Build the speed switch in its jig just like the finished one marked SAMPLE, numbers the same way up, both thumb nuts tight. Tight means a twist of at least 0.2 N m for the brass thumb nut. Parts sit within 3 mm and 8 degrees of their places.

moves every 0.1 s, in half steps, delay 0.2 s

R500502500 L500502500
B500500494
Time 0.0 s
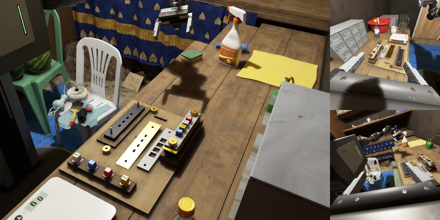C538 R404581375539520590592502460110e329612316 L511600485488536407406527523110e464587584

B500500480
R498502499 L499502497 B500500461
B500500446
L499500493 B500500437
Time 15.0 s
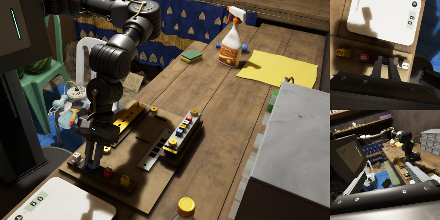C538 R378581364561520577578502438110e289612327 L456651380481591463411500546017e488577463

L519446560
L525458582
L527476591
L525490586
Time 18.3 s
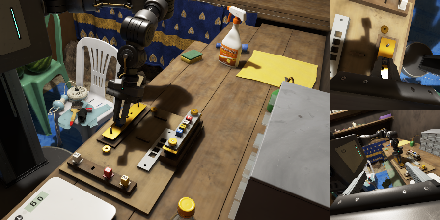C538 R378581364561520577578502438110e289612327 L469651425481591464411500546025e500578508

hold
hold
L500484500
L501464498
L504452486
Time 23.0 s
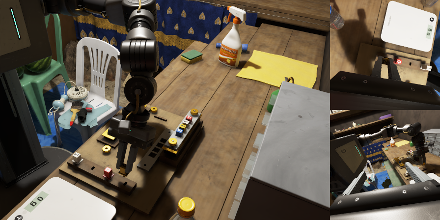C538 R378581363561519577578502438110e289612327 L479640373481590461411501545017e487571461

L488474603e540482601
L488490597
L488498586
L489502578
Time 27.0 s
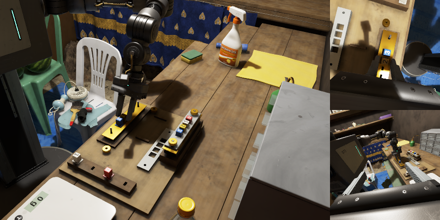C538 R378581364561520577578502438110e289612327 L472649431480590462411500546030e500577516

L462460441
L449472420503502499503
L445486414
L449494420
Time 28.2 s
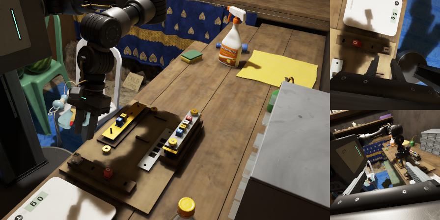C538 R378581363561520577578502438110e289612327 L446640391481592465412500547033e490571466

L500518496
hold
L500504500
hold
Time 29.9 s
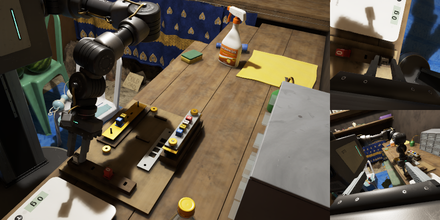C538 R378581364561520577578502438110e289612327 L443653387482592464411500546033e488580463

hold
hold
hold
hold
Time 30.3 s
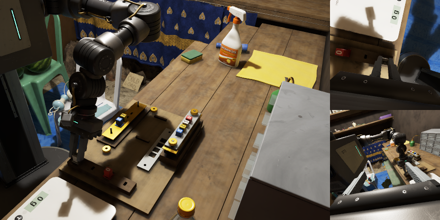C538 R378581364561520577578502438110e289612327 L443653387482592464411500546017e488580463

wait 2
L500486500
L502466501
L505446509
L511438520
L527438544
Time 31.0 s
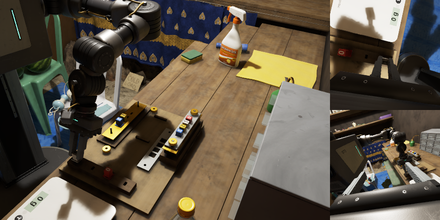C538 R378581363561520577578502438110e289612327 L443649387482591464411500546017e489576463

L542448567
L552464582
L554478585e531478597
L548490576
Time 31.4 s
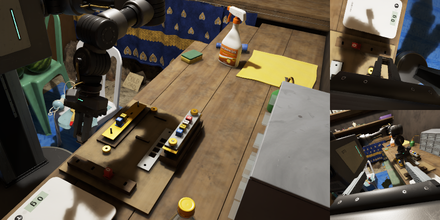C538 R378581363561520577578502438110e289612327 L450637397482591464411501546017e494569477

L542496565
L539502564
L542504567
L548504576
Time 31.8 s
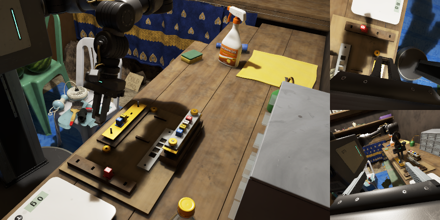C538 R378581364561520577578502438110e289612327 L459634412482591464411500546017e498567494

L554504585
L555510586
L550522579
L530544547
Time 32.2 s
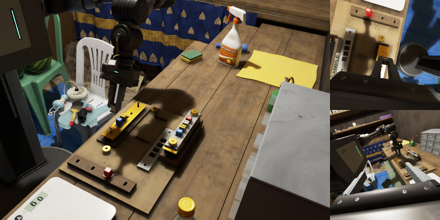C538 R378581364561520577578502438110e289612327 L469635428482591464411500546017e499569514

L512558518e501526520
L502554501e501520498
L501534498
L498516499
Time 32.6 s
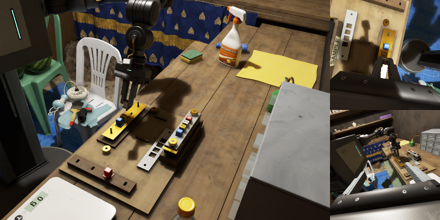C538 R378581364561520577578502438110e289612327 L475643436481592464411500546017e499574520

L497508501
hold
hold
hold
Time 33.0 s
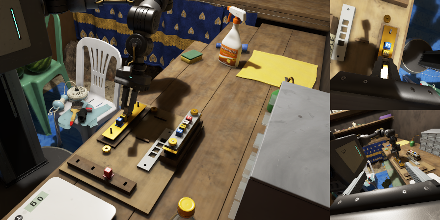C538 R378581364561520577578502438110e289612327 L474646436482592464411500546017e499576520

hold
L501506503
L501508503
L500512500
L500512500
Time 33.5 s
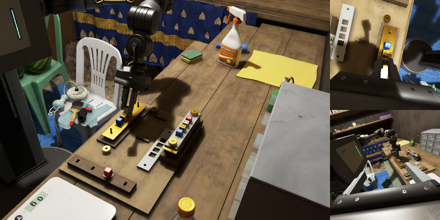C538 R378581364561520577578502438110e289612327 L475647436482592464411500546017e499576521

L500514500
L500512500
L500512500
L500512500
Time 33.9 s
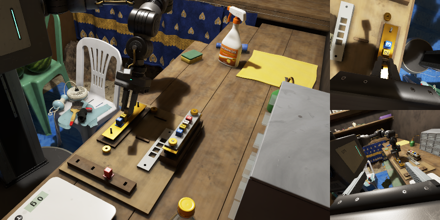C538 R378581364561520577578502438110e289612327 L475649436482592464411500546017e499577520

L499514502
L499512502
hold
hold
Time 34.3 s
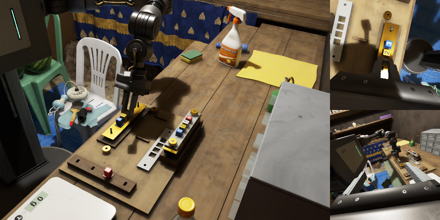C538 R378581364561520577578502438110e289612327 L475651436482591464411500546017e499578520

L500502500
hold
hold
hold
L500502500500500500513
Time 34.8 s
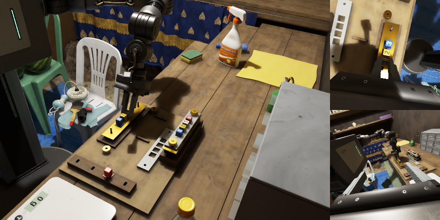C538 R378581364561520577578502438110e289612327 L475651436482592464411500546017e499578520

hold
hold
hold
hold
hold
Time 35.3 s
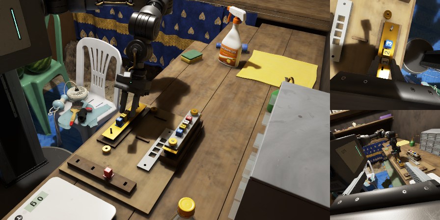C538 R378581364561520577578502438110e289612327 L474651436482592464411500546030e499578520

L500484500
L499466497
L498454484
L495452465
L493460434
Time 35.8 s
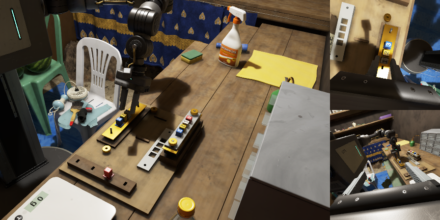C538 R378581364561520577578502438110e289612327 L474645435482591464411500546030e499575519

L491470407500500500503
L488484393
L489490396
L489496411497500501500
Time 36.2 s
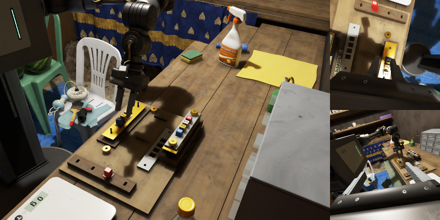C538 R378581364561520577578502438110e289612327 L473638418481592464411500546033e500571502

L491498423e488490430
L493502423
L493504413
L489508402498500499500
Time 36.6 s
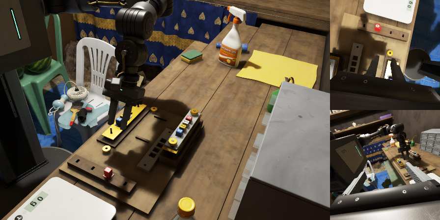C538 R378581364561520577578502438110e289612327 L471637401481591464411500546033e497570486

L486512397
L490518405
L492524421
L497526451
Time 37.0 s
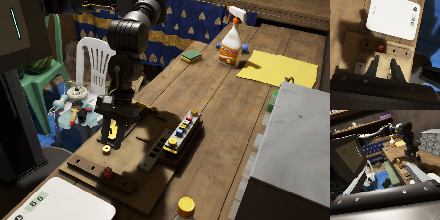C538 R378581363561520577578502438110e289612327 L468639381480591463411500546033e490571467

L498524478
L500518496
L500510500
hold
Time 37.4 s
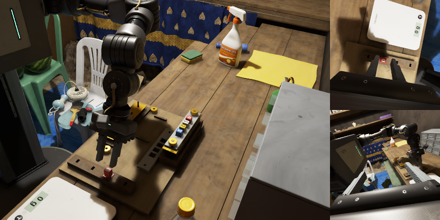C538 R378581364561520577578502438110e289612327 L467644374481591463411500546033e487573460

hold
L502516501
L504530502497498501500
L504540502
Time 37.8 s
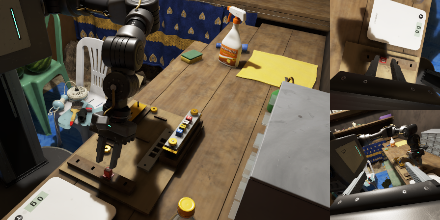C538 R378581364561520577578502438110e289612327 L467645374481591463411500546033e487574460

L502540501
L500534500
L498524499
L500514500
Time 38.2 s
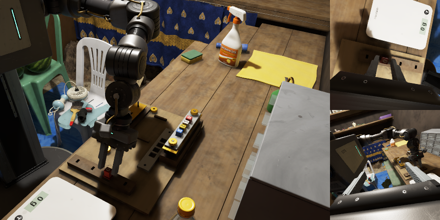C538 R378581364561520577578502438110e289612327 L468652374481590462411500546033e487579461

hold
hold
L500500500500500500467
hold
hold
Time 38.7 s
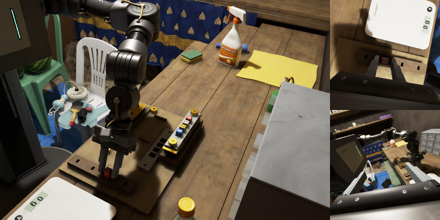C538 R378581364561520577578502438110e289612327 L468654374481590462411500546033e487580461

hold
hold
hold
hold
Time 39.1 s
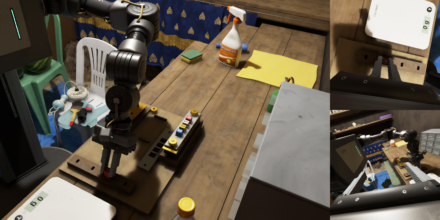C538 R378581364561520577578502438110e289612327 L468654374481590462411500546017e487580461

hold
L499484502
L500464504
L502442516
L503434534
L508438564
L513450590502500501500
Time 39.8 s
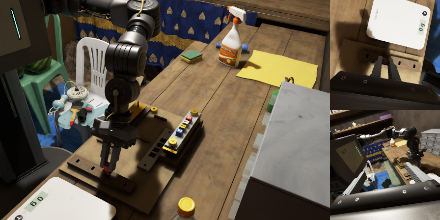C538 R378581363561520577578502438110e289612327 L468645376481590462411501545017e489573465

L516468608
L517480611
L514492601
L512500587502502501500
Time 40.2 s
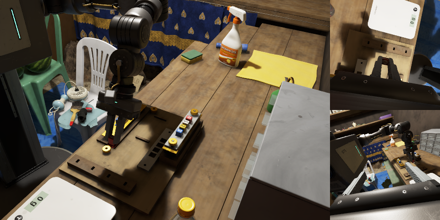C538 R378581364561520577578502438110e289612327 L471635394481591462411501545017e496569484

L509504582
L510504584
L514502597e507498598
L516504608e502498611
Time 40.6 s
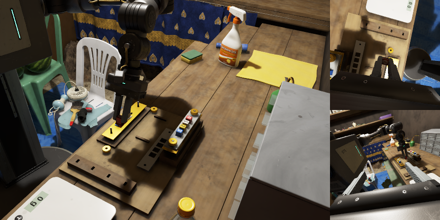C538 R378581363561520577578502438110e289612327 L473635412481591462411501546017e499570501

L515504615e494498619
L514512608
L511536574502502501500
L505562535
